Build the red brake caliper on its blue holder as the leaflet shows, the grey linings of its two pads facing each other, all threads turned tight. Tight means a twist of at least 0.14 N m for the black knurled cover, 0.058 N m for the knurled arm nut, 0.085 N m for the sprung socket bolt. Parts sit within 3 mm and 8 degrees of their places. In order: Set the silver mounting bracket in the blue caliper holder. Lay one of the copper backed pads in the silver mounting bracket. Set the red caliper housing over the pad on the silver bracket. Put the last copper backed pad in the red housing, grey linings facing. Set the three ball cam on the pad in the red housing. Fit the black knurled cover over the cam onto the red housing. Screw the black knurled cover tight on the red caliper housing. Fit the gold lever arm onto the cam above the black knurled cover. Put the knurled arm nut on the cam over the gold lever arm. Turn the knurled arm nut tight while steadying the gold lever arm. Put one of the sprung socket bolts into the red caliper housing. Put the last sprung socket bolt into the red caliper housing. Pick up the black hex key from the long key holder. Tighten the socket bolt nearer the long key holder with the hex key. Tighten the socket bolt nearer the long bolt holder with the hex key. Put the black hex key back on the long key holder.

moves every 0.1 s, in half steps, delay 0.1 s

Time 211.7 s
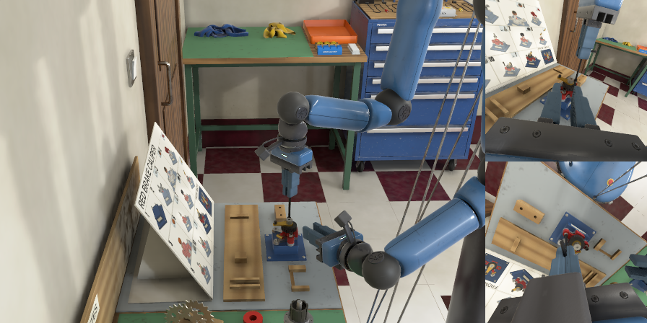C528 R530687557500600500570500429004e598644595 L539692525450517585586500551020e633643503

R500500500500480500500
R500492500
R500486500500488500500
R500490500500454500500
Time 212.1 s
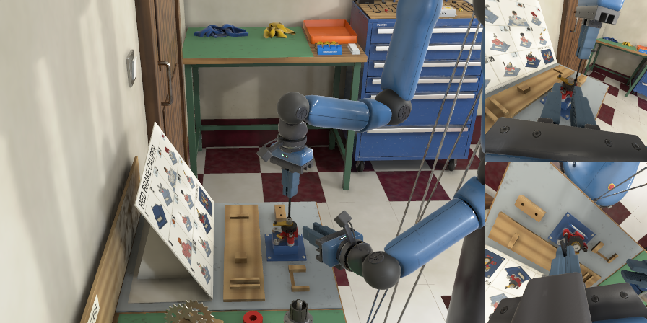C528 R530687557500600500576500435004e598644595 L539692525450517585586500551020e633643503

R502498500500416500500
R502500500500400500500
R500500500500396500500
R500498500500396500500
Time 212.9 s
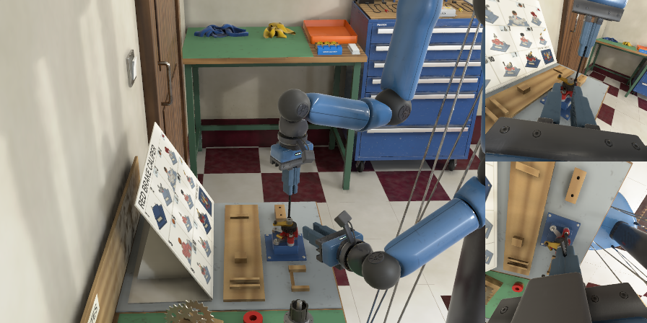C528 R530686557500600500581500559004e599644595 L539692525450517585586500551020e633643503

R500500500500396498500
R500500500500396498500
R500498500500396500500
R500498500500396500500
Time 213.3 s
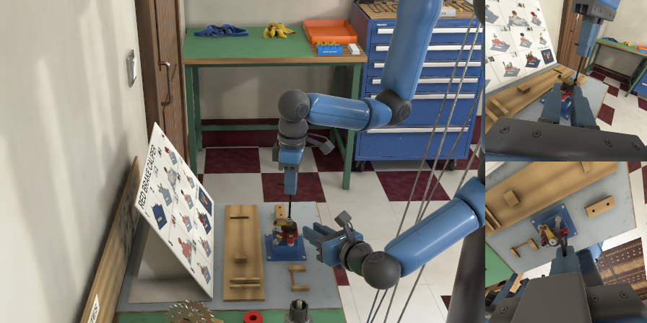C528 R530686557500600500514500599004e598644595 L539692525450517585586500551020e633643503

R500500500500394500500
R502500500500396500500
R502500502500396500500
R500498502500396500500
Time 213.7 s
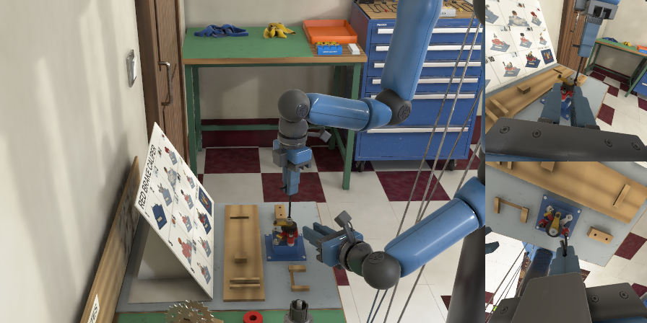C528 R531686557500600500438500579004e598644595 L539692525450517585586500551020e633643503

R500498500500396500500
R500500500500396500500
R500500500500396500500
R500500500500394500500
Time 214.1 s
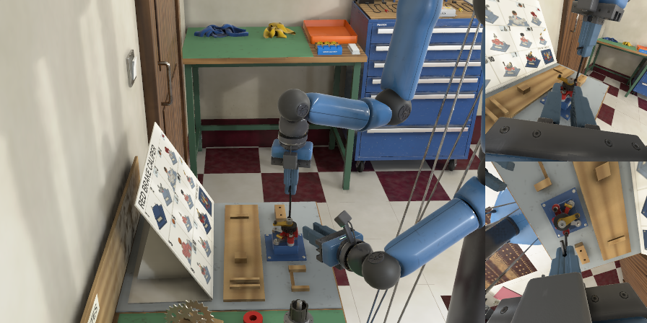C528 R531686557500600500401500511004e598644595 L539692525450517585586500551020e633643503

R498498500500396502500
R498498500500396502500
R500500500500396500500
R500500500500396500500
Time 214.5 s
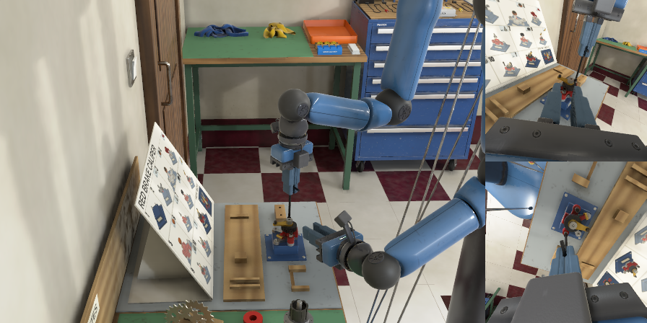C528 R530686557500600500423500436004e599644595 L539692525450517585586500551020e633643503

R500500500500402500500
R500502500500440500500
R500506500500480500500
R500508500
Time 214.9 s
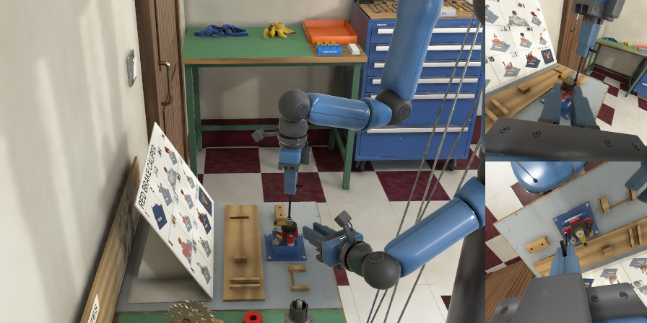C528 R530686557500600500478500402004e599644595 L539692525450517585586500551020e633643503

R500508500500508500500
R500504500500546500500
R502500500500584500500
R502500500500602500500
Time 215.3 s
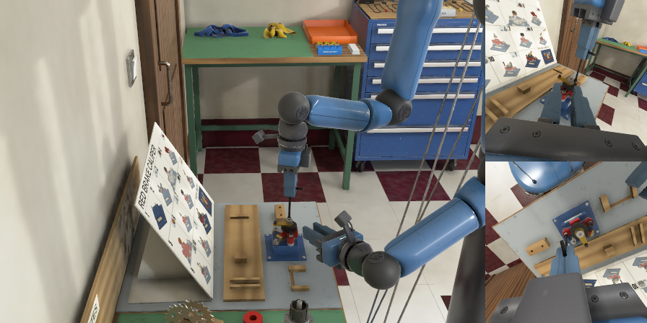C528 R530687557500600500473500404004e599644595 L539692525450517585586500551020e633643503

R502500500500606500500
R502500500500606498500
R502500500500606498500
R502500500500606498500
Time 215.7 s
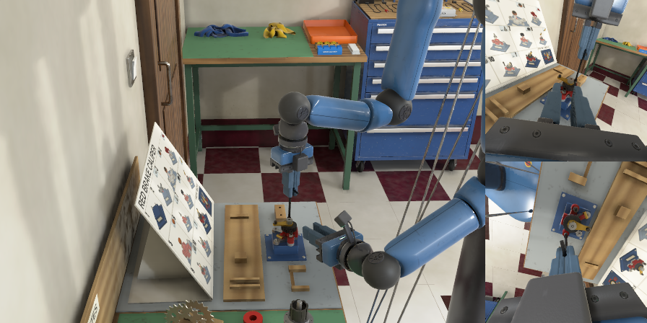C528 R530688557500600500409500459004e599644595 L539692525450517585586500551020e633643503

R502500500500606500500
R502500500500606500500
R500500500500606500500
R500500500500606498500
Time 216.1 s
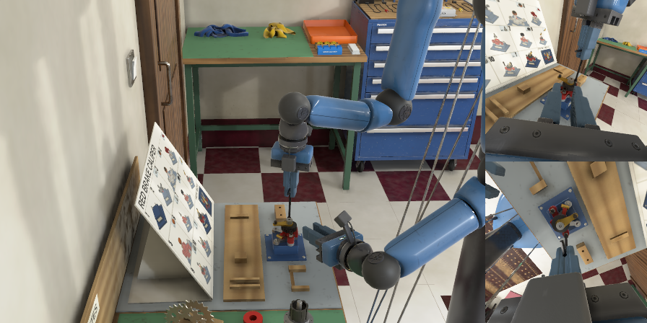C528 R530688557500600500408500538004e599644595 L539692525450517585586500551020e633643503

R500500500500608498500
R502500500500608500500
R502500500500606500500
R500500500500606500500
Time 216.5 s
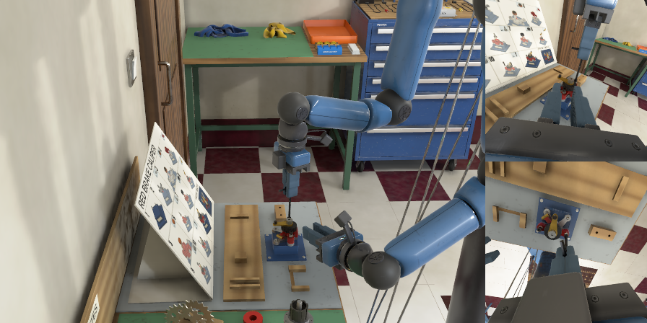C528 R530688557500600500465500594004e599644595 L539692525450517585586500551020e633643503

R500500500500606500500
R500500500500606500500
R500500500500606500500
R500500500500606498500
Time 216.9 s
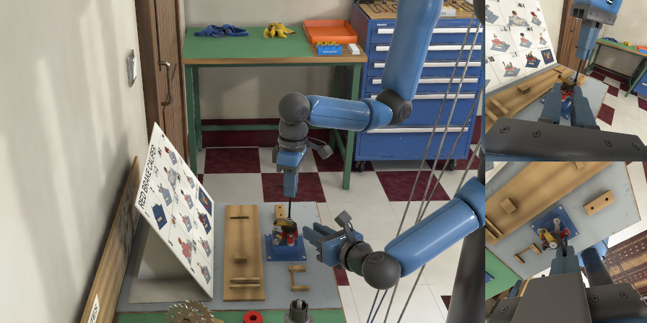C528 R530688557500600500544500590004e599644595 L539692525450517585586500551020e633643503

R500500500500606498500
R500500500500606500500
R500500500500606500500
R500500500500608500500
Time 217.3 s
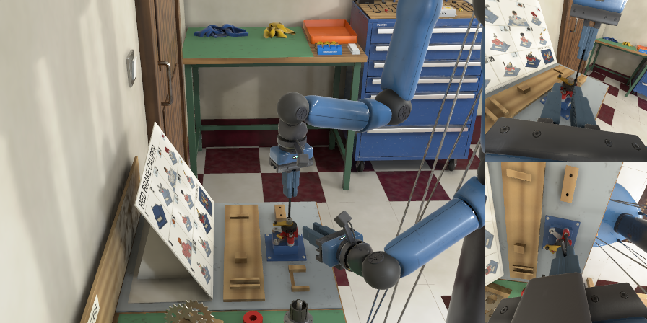C528 R530688557500600500596500529004e599644595 L539692525450517585586500551020e633643503

R500500500500608500500
R500500500500606500500
R500500500500598500500
R500500500500562500500
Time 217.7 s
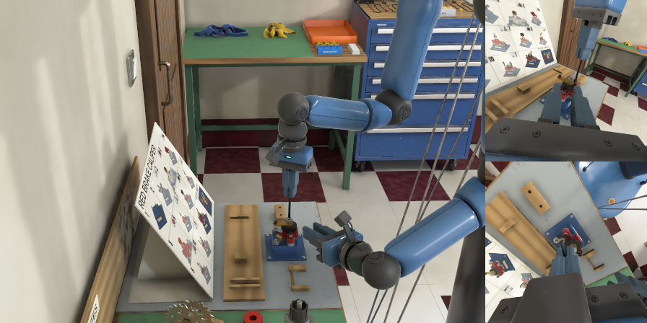C528 R530688557500600500591500459004e599644595 L539692525450517585586500551020e633643503

hold
hold
R500500500500500500500
R500500500500498500500
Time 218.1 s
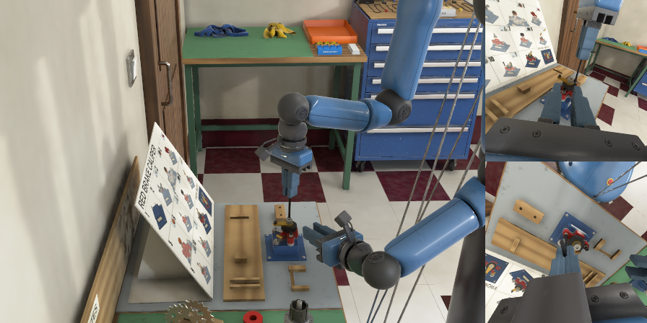C528 R530688557500600500570500429004e599644595 L539692525450517585586500551020e633643503

R500500500500490500500
R500498500500482500500
R500492500500486500500
R500488500500488500500
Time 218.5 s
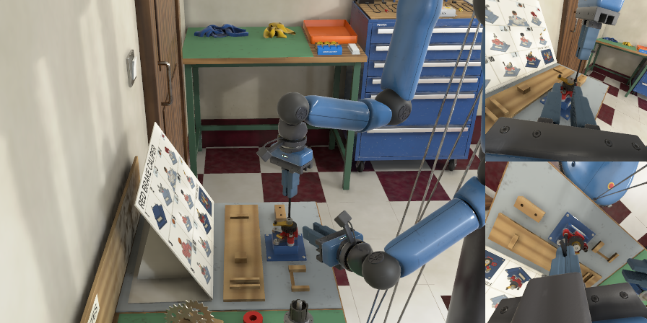C528 R530687557500600500576500435004e599644595 L539692525450517585586500551020e633643503

R500490500500456500500
R500496500500416500500
R500500498500398500500
R502500498500396500500
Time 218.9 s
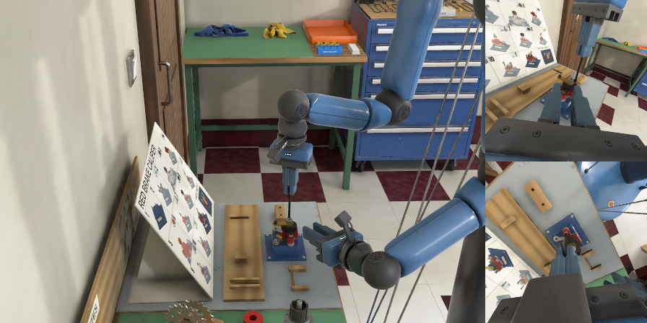C528 R530686557500600500596500474004e598644595 L539692525450517585586500551020e633643503

R502498500500396500500
R502500500500396500500
R500500500500396500500
R500500500500396500500
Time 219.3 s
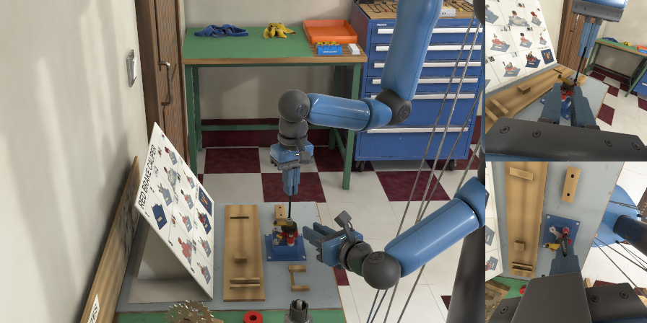C528 R530686557500600500586500551004e598644595 L539692525450517585586500551020e633643503

R500498500500396500500
R502498500500396500500
R502500500500396500500
R500500500500396500500
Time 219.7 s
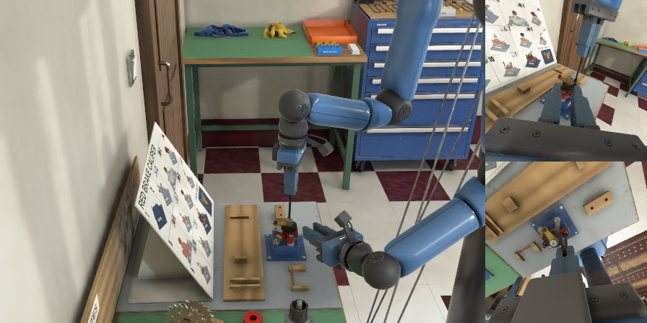C528 R531686557500600500524500597004e599644595 L539692525450517585586500551020e633643503

R500500502500396500500
R500500502500396500500
R500500500500394500500
R500498500500394500500
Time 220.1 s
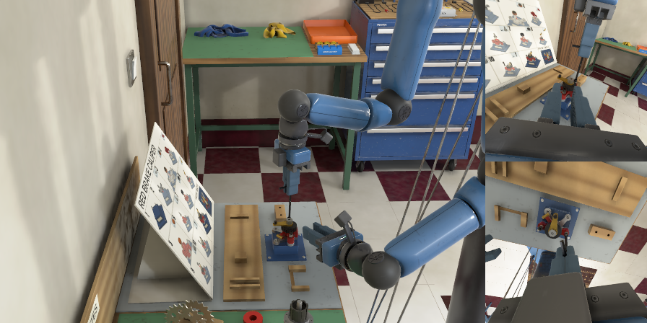C528 R531686557500600500447500585004e599644595 L539692525450517585586500551020e633643503

R500498500500396500500
R500500502500396500500
R500500502500396500500
R500498500500396500500
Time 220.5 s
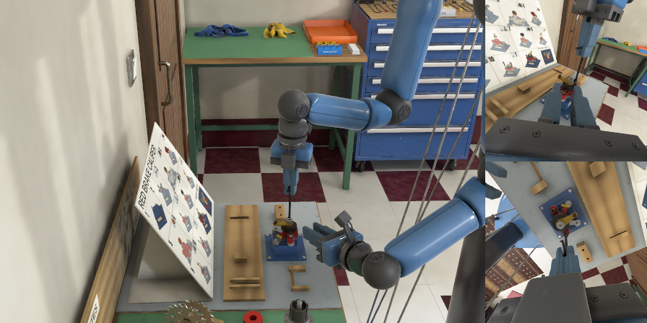C528 R530686557500600500402500520004e598644595 L539692525450517585586500551020e633643503

R500498500500396502500
R500500500500396502500
R500500500500396500500
R500500500500394500500
